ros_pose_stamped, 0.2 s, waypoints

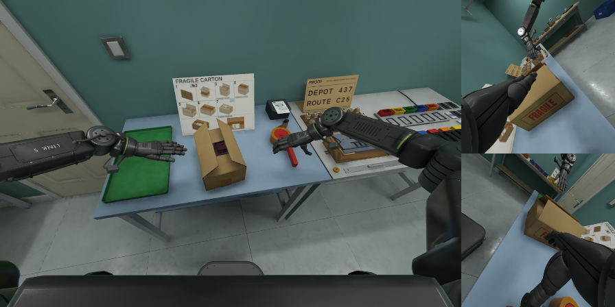R 536 -252 998, -3 0 -100, 8 100 -1, 81, tips 13 -31 89, 17 110 89, 3 111 91, -11 111 87, -26 105 70. L 469 243 1034, 5 -19 -98, -32 93 -20, 25, tips 47 -87 63, 22 -120 81, 4 -130 85, -14 -122 82, -33 -103 72. Base. Head 0 52. Camera 130 -1 1529, 61 0 -79, 0 -100 0
right_pose: {position: {x: 0.5355, y: -0.2523, z: 0.9976}, orientation: {x: -0.040, y: -0.999, z: 0.003, w: 0.015}}
right_gripper: {position: 0.0806}
right_thumb: {thumb_x: 0.0131, thumb_y: -0.0311, thumb_z: 0.0888}
right_index: {index_x: 0.0174, index_y: 0.1100, index_z: 0.0893}
right_middle: {middle_x: 0.0032, middle_y: 0.1106, middle_z: 0.0912}
right_ring: {ring_x: -0.0106, ring_y: 0.1110, ring_z: 0.0874}
right_little: {little_x: -0.0259, little_y: 0.1052, little_z: 0.0697}
left_pose: {position: {x: 0.4688, y: 0.2426, z: 1.0341}, orientation: {x: -0.166, y: 0.981, z: -0.099, w: 0.011}}
left_gripper: {position: 0.0254}
left_thumb: {thumb_x: 0.0468, thumb_y: -0.0869, thumb_z: 0.0629}
left_index: {index_x: 0.0221, index_y: -0.1200, index_z: 0.0811}
left_middle: {middle_x: 0.0038, middle_y: -0.1298, middle_z: 0.0850}
left_ring: {ring_x: -0.0143, ring_y: -0.1216, ring_z: 0.0821}
left_little: {little_x: -0.0334, little_y: -0.1031, little_z: 0.0716}
base: {forward: 0.0000, left: 0.0000, turn_left: 0.000}
head: {pan: -0.001, tilt: 0.909}

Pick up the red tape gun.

right_pose: {position: {x: 0.5326, y: -0.2804, z: 0.9896}, orientation: {x: 0.032, y: -0.999, z: 0.002, w: 0.011}}
right_index: {index_x: 0.0179, index_y: 0.1094, index_z: 0.0899}
right_middle: {middle_x: 0.0039, middle_y: 0.1102, middle_z: 0.0911}
right_ring: {ring_x: -0.0106, ring_y: 0.1110, ring_z: 0.0872}
right_little: {little_x: -0.0264, little_y: 0.1053, little_z: 0.0696}
left_pose: {position: {x: 0.4691, y: 0.2428, z: 1.0339}, orientation: {x: -0.169, y: 0.981, z: -0.095, w: 0.011}}
left_gripper: {position: 0.0256}
left_thumb: {thumb_x: 0.0468, thumb_y: -0.0868, thumb_z: 0.0632}
left_index: {index_x: 0.0220, index_y: -0.1200, index_z: 0.0811}
left_middle: {middle_x: 0.0038, middle_y: -0.1303, middle_z: 0.0840}
left_ring: {ring_x: -0.0145, ring_y: -0.1217, ring_z: 0.0824}
left_little: {little_x: -0.0331, little_y: -0.1034, little_z: 0.0714}
base: {forward: 0.0005, left: 0.0000, turn_left: 0.000}
head: {pan: 0.001, tilt: 0.909}
